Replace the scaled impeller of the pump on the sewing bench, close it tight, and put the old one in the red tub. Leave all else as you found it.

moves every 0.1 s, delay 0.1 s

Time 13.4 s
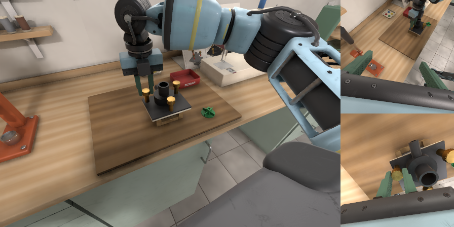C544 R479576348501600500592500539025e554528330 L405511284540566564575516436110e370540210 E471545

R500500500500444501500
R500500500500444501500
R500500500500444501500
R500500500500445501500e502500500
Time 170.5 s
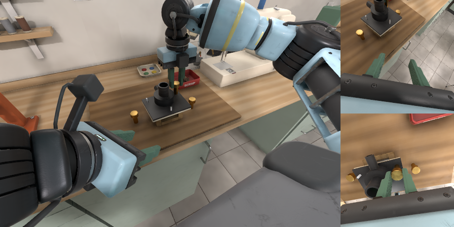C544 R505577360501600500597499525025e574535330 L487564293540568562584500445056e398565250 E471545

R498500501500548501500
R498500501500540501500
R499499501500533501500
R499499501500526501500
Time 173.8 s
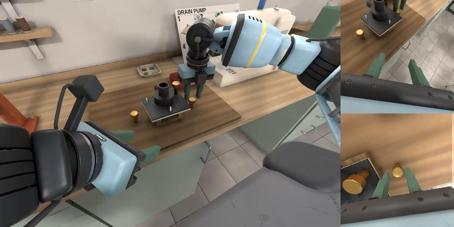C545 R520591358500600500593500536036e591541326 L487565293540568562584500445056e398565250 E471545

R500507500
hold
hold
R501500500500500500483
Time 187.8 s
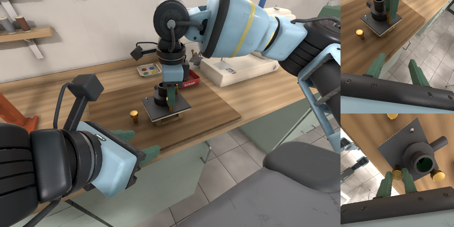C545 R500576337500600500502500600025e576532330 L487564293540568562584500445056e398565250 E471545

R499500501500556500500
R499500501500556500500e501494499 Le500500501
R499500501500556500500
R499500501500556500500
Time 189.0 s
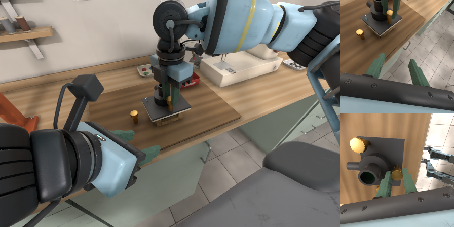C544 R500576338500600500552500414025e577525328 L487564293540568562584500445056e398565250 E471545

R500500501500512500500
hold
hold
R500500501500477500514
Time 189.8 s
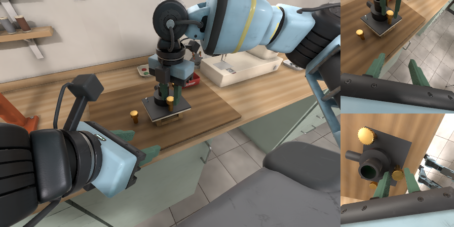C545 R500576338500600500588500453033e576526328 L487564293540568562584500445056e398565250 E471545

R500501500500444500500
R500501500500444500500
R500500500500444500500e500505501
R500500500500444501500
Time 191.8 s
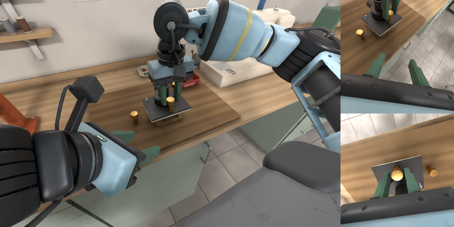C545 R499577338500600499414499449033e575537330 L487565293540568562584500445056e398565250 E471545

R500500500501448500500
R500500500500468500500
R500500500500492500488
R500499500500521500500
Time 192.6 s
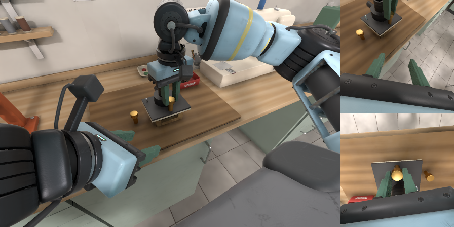C545 R499577338500600500412500452025e575536330 L487565293540568562584500445056e398565250 E471545

R500500500499556500500
R500500500500556500500
R500500500500556500500e502494499
R500500500500556500500
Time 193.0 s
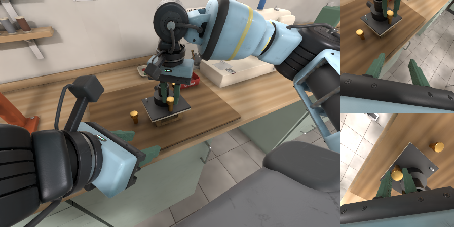C545 R500577338500600500409500542025e576534330 L487565293540568562584500445056e398565250 E471545

R499500500500556500500
R499500500500556500500
R499500500499556500500
R499500500499556500500e501494499
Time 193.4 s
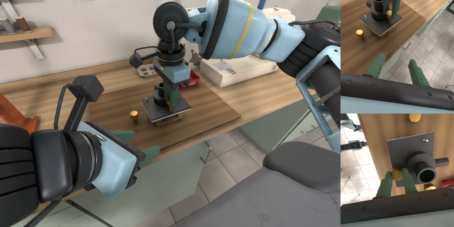C545 R499577338500600500461500592025e576533330 L487565293540568562584500445056e398565250 E471545

R499500500500556500500
R499500500500556500500
R499500500500556500500
R499500500500556500500e501494499 Le500500501
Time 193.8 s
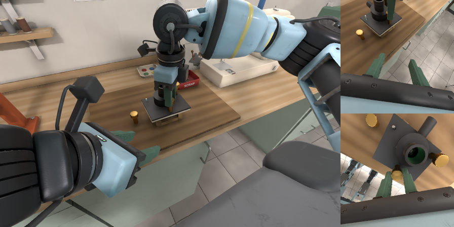C545 R499577338500600500542500591025e576532330 L487565293540568562584500445056e398565250 E471545

R499500500500556500500
R499500500500556500500
R499500500499556500500
R499500500499556500500e500495499
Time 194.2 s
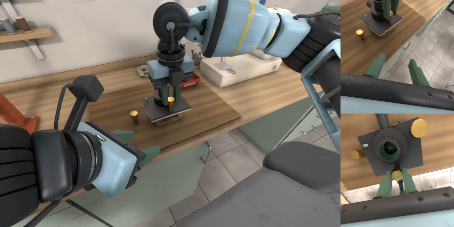C545 R500577338500600500598500520025e576529329 L487565293540568562584500445056e398565250 E471545

R499500500500556500500
R499500500500556500500
R499500500500556500500e501493498
R499500500500556500500
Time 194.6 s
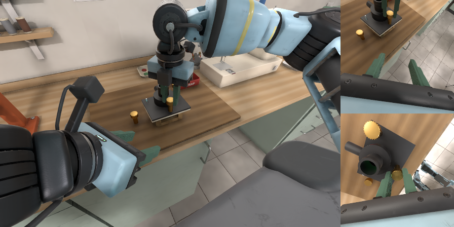C544 R499577338500600500581500441025e576527328 L487565293540568562584500445056e398565250 E471545

R499500500500552500500
R500500500500533500500
hold
hold
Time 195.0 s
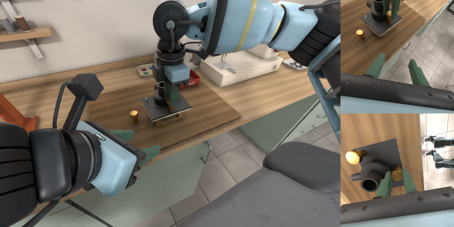C545 R500576337500600500542500409025e577525328 L487564293540568562584500445056e398564250 E471545

hold
R499500500500477500514
R499500500500454500508e499503501
R500500500500445500500
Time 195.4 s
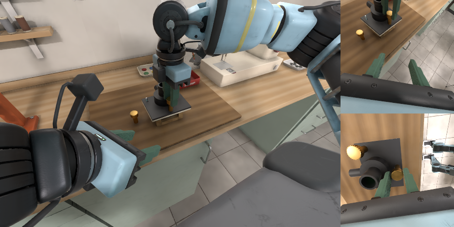C545 R499576337500600500562500421036e576525328 L487564293540568562584500445056e398564250 E471545

R501500500500444500500
R501500500500444500500
R500500501500444500500e499504501
R500500501501444500500
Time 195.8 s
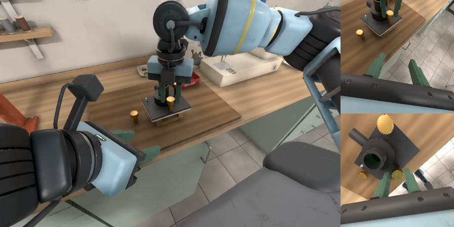C545 R499576338500600499600500503033e576528329 L487564293540568562584500445056e398565250 E471545

R500500500501444500500
R500500499500444500500e499504501
R500500500500444500500
R500500500500444500500
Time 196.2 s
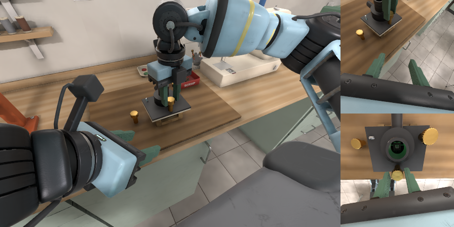C545 R499576338500600500565500576033e576531329 L487565293540568562584500445056e398565250 E471545

R500501500500444500500e500504501
R500500500500444501500
R500500500500444501500
R500500500500444500500e500501501
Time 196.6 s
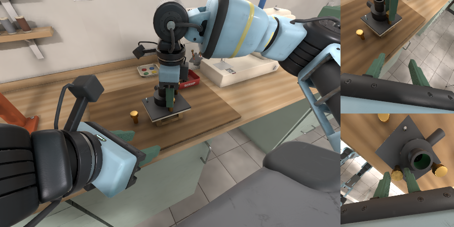C545 R499576338500600500497500600033e576532330 L487565293540568562584500445056e398565250 E471545

R500500500500444500500
R500500500500445500500
R500500500501445500500
R500500500501444500500
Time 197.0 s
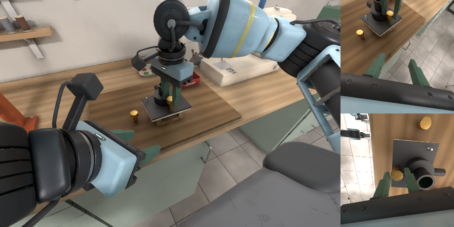C545 R500576337500600500425500566033e576533330 L487564293540568562584500445056e398564250 E471545

R500500500500444500500e500500500
R500500500500444500500
R500500500500444500500
R500501500500444500500
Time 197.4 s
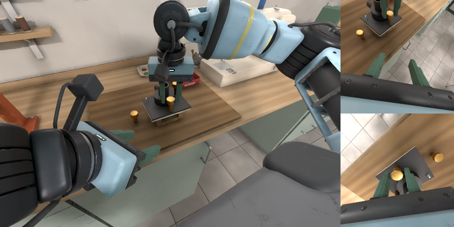C545 R500576337500600500403500478033e576535330 L487564293540568562584500445056e398565250 E471545

R500500501500444500500
R500500500501444500500e500500500
R500500500501448500500
R500499500500467500500
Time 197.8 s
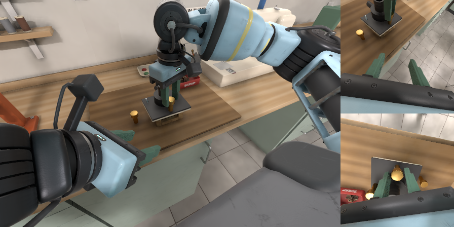C545 R499576337500600500442500419033e575537330 L487564293540568562584500445056e398565250 E471545

R500501500500492500488
R500500500500522500500
R500500500500544500500
R500500500500554500500
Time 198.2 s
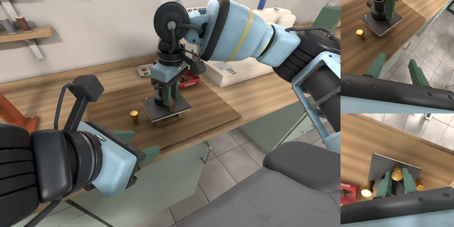C545 R499577338500600500431500427025e575537330 L487565293540568562584500445056e398565250 E471545

R500500500499556500500e502494499
R500500500499556500495
R500500500500556500500
R500500500500556500500
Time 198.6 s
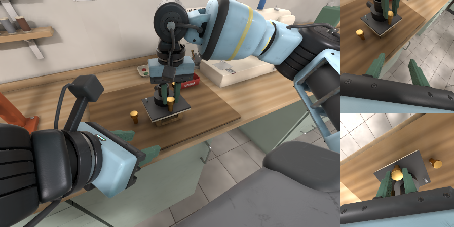C545 R499577338500600500400500502025e576535330 L487565293540568562584500445056e398565250 E471545

R500500500500556500500
R500500500499556500500e501494499
R499500500499556500500
R499500500500556500500
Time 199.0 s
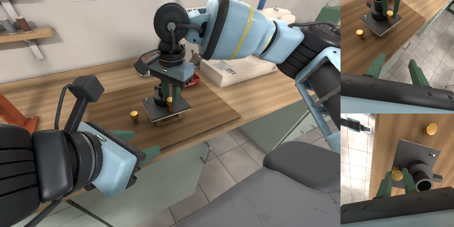C545 R499577338500600500434500576025e576534330 L487565293540568562584500445056e397565250 E471545

R499500500500556500500
R499500500500556500500
R499500500499556500500e500495500
R499500500499556500500
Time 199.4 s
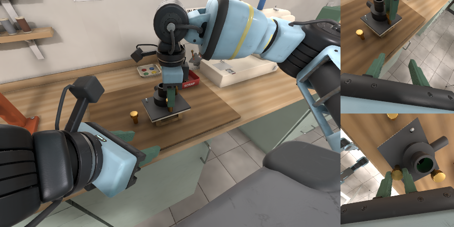C544 R499577338500600500502500600025e576533330 L487565293540568562584500445056e397565250 E471545

R499500500499556500500
R499500500500556500500
R499500500500556500500e499494499
R499500501500556500500
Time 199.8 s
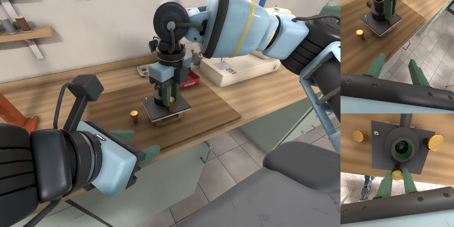C545 R500577337500600500582500558025e576530329 L487565293540568562584500445056e398565250 E471545

R499500501500556500500
R499500501500556500500e499495499
R499500501500556500500
R499500501499556500500
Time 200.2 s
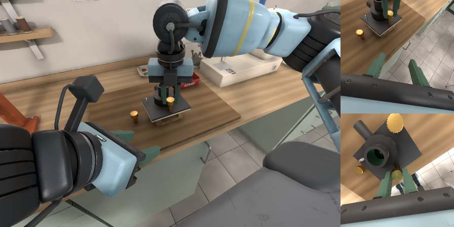C544 R499577338500600500599500489025e576529329 L487565293540568562584500445056e398565250 E471545

R499500501499556500500e502493498
R500500501500556500500
R500500501500552500500
R500500500500533500500
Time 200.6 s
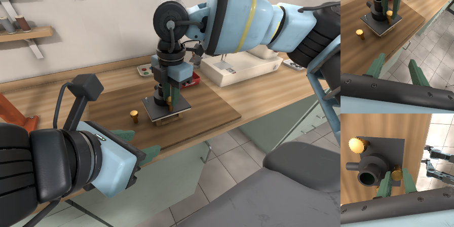C545 R500576337500600500559500419025e577526328 L487564293540568562584500445056e398565250 E471545

hold
hold
R500500500500500500500
R500500500500496500514
R500500500500477500508
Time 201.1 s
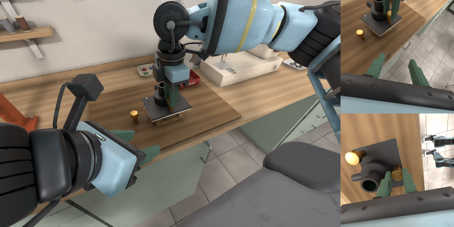C545 R500576337500600500543500410025e577525328 L487564293540568562584500445056e398564250 E471545

R500500500500456500500e499503501
R500500501500446500500
R500500500501444500500
R500501500501444500500e499504501
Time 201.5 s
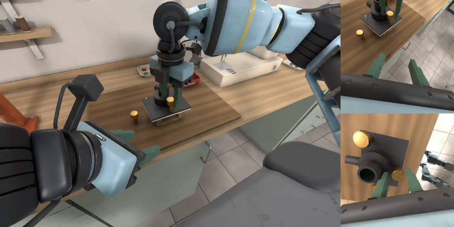C545 R499577338500600499583500444039e576527328 L487564293540568562584500445056e398565250 E471545

R500500500500444500500
R500499500500444500500
R500500500500444500500
R500501500500445500500e501502500
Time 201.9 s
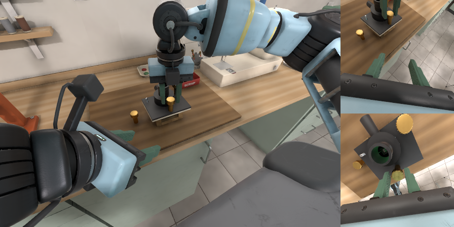C545 R499576338500600500597500524033e576529329 L487564293540568562584500445056e398565250 E471545

R500500500500445501500
R500499500501444501500
R500500500501444500500
R500501500500444500500e499503501
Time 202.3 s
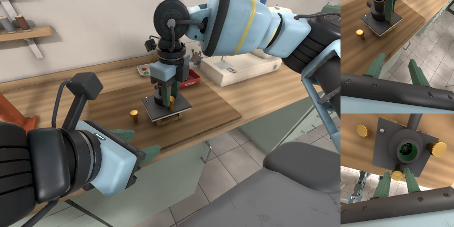C545 R500576337499600500548500588033e576530329 L487564293540568562584500445056e398564251 E471545

R500500500500444500500
R500500500500444500500
R500501500500444500500
R500500500500444500500e501501500
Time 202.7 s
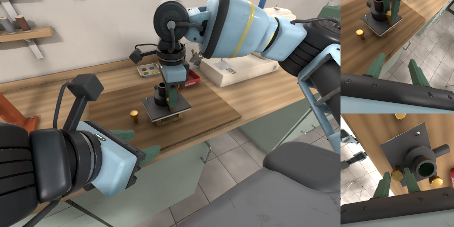C545 R500576337500600500467500594033e576533330 L487564293540568562584500445056e398565250 E471545

R500500500501444500500
R500499500501444500500
R500501500500444500500
R500500501500444500500
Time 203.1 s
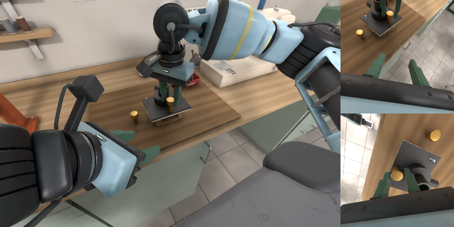C545 R499577338500600500404500529033e575535330 L487565293540568562584500445056e398565250 E471545

R500500500500445500500e501501500
R500500500500445500500
R500500500500444500500
R500500500500444500500
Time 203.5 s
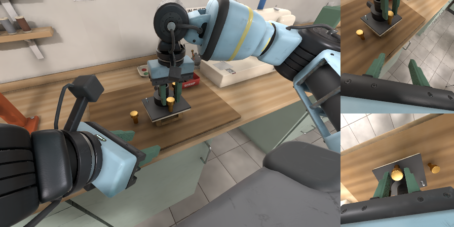C545 R499577338500600500414499449033e575537330 L487565293540568562584500445056e398565250 E471545

R500500500501448500500
R500500500501467500500
R500500500500491500467
R500500500500520500500e499496500
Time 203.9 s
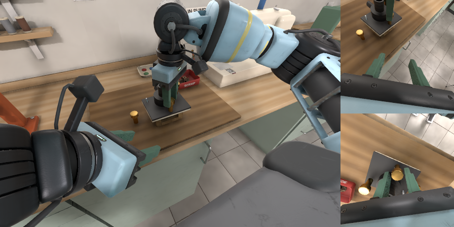C545 R499577338500600500457500410033e575538330 L487565293540568562584500445056e398565250 E471545

R500500500500543500500
R500500500499553500500
R500500500499554500500e501494499
R500500500500554500500
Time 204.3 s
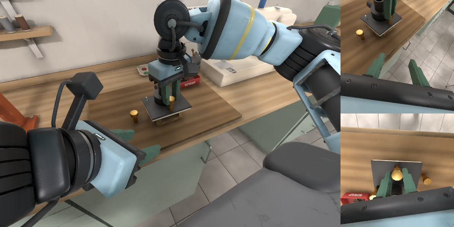C545 R500576337500600500413500450025e576535330 L487563293540568562584500445056e398564250 E471545

R500500500500554500500
R500500500499554500500
R500500500499554500500
R500500500500554500500e501495499
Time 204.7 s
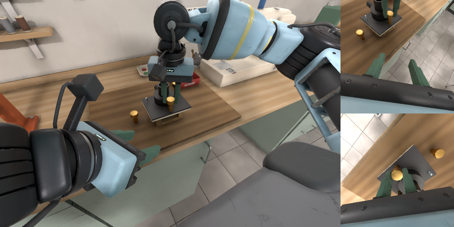C545 R500576338500600500402500518025e576535330 L487564293540568562584500445056e398565250 E471545

R499500500500554500500
R499500500499554500500
R499500500499554500500
R499500500499554500500e501494500
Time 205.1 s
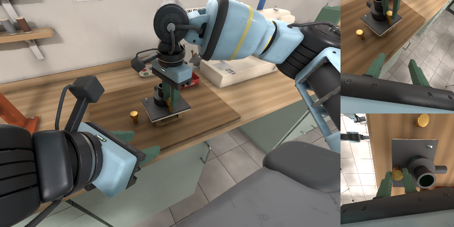C544 R499577338500600500453500588025e576534330 L487565293540568562584500445056e397565250 E471545

R499500500499554500500
R499500500499554500500
R499500500499554500500
R499500500499554500500
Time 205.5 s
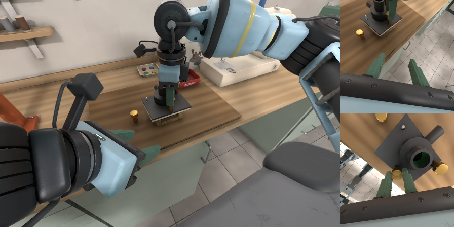C545 R500576337500600500531500595025e576531329 L487564293540568562584500445056e398564250 E471545

R499500500499554500500e500495499
R499500501499554500500
R499500501500553500500
R499500501500547500500
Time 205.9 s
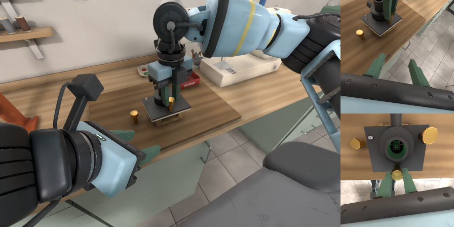C544 R500577337500600500590500543025e576530329 L487564293540568562584500445056e398565250 E471545

R499500501500540500500e500495499
R499500501500532500500
R499500501500525500500
R500500501500515500500
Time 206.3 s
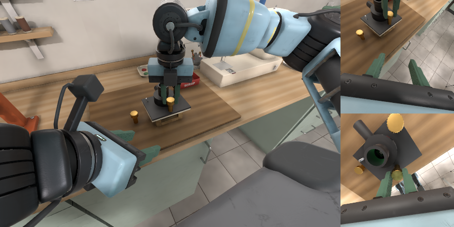C544 R499577338500600500600500495025e576529329 L487565293540568562584500445056e398565250 E471545

hold
R499500499
hold
R499500499500501501514
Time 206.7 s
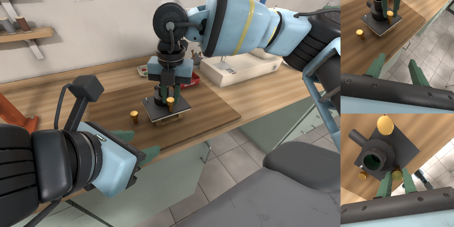C545 R500577338500600500598500482025e576528329 L487565293540568562584500445056e398565250 E471545

R499500499500501501511
hold
hold
R501499501500499500500
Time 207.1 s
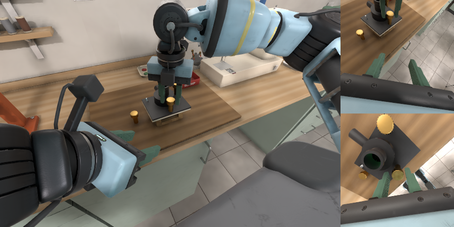C545 R499577338500600500598500482036e576529329 L487565293540568562584500445056e398565250 E471545

R500490500500492500500
R498480500500484500500
R488476500500481500500
R476477501500480500503
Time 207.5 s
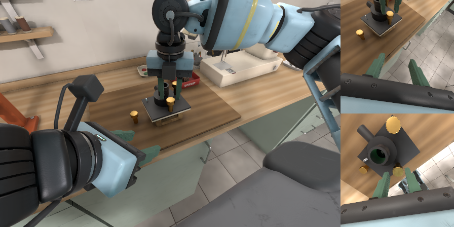C545 R497570338499600500600501500036e574526329 L487565293540568562584500445056e398565250 E471545

R463486502500480499500e462490501
R455495502501481500500e455492500
R451501502501481500500
R453505502500481500500
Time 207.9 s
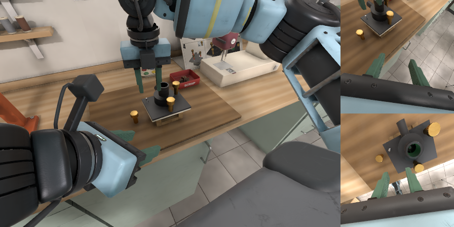C545 R479566339500600500596500529039e555523329 L487564293540568562584500445056e398565250 E471545

R464520502500481500500
R478535502501481501500
R490541502501481501500
R497538501500481500500
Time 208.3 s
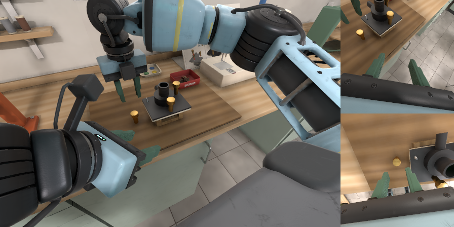C545 R469576339500600500585500552039e546527328 L487564293540568562584500445056e398565250 E471545

R500529500500480500500
R500519500500482501500
R500509500500489501500
hold
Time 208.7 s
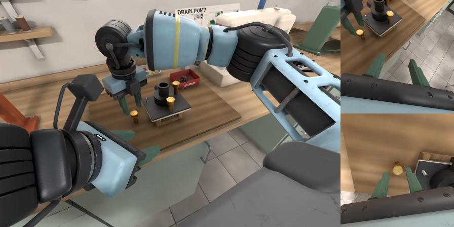C545 R468587339500600500567500574039e545535330 L487564293540568562584500445056e398565250 E471545

hold
R501507501500492500497
R501513501501485500500
R501515501500489499500
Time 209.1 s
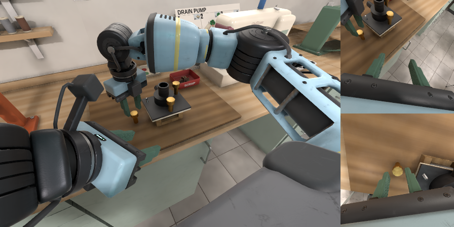C544 R469589339500600500561500580036e546535330 L487564293540568562584500445056e398565250 E471545

R500512500
R499507500
hold
R500500500
